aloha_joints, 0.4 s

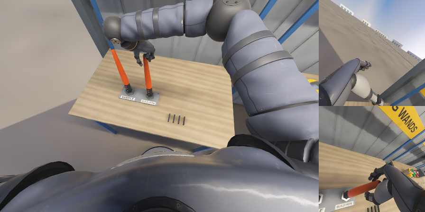R joints 97 1 -103 78 71 -102 128, 570 1 339, -1 -1 -100, 60 -80 0, 34, tips 15 21 124, 24 70 126, 6 71 125, -10 40 66, -21 39 59. L joints -8 66 53 143 41 -92 120, 423 457 609, 93 -15 -34, -17 -98 -3, 96, tips 15 12 123, 21 -106 124, 4 -106 125, -13 -107 122, -28 -104 102. Torso joints 856. Base. Head -8 64. Camera 112 -7 746, 44 -6 -90, -14 -99 0
[-0.147, 1.151, 0.933, 2.497, 0.720, -1.610, 2.097, 1.00, 0.015, 0.012, 0.123, 0.021, -0.106, 0.124, 0.004, -0.106, 0.125, -0.013, -0.107, 0.122, -0.028, -0.104, 0.102, 1.695, 0.025, -1.806, 1.367, 1.241, -1.784, 2.231, 0.36, 0.015, 0.021, 0.124, 0.024, 0.070, 0.126, 0.006, 0.071, 0.125, -0.010, 0.040, 0.066, -0.021, 0.039, 0.059, 0.856, 0.000, 0.000, 0.000, -0.140, 1.111]

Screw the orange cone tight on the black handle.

[-0.146, 1.154, 0.934, 2.495, 0.723, -1.611, 2.097, 1.00, 0.015, 0.012, 0.123, 0.021, -0.106, 0.124, 0.004, -0.106, 0.125, -0.013, -0.107, 0.122, -0.028, -0.104, 0.102, 1.727, 0.288, -1.825, 1.701, 1.032, -1.322, 1.607, 0.34, 0.015, 0.022, 0.125, 0.024, 0.070, 0.126, 0.006, 0.071, 0.125, -0.010, 0.040, 0.066, -0.021, 0.039, 0.059, 0.855, 0.000, 0.000, 0.000, -0.140, 1.111]
